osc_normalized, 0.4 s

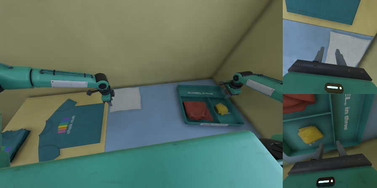R 502 -758 110, 5 -18 -98, 99 -15 7, 44. L 531 156 152, 0 0 -100, 100 0 0, 40. Base. Head -8 52. Camera 130 -13 727, 61 -8 -79, -14 -99 0

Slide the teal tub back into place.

[0.142, -0.026, -0.271, -0.093, 0.119, -0.030, 0.33, 0.000, 0.000, 0.000, 0.000, 0.000, 0.000, 0.28, 0.000, 0.000, 0.000, 0.000, 0.000]
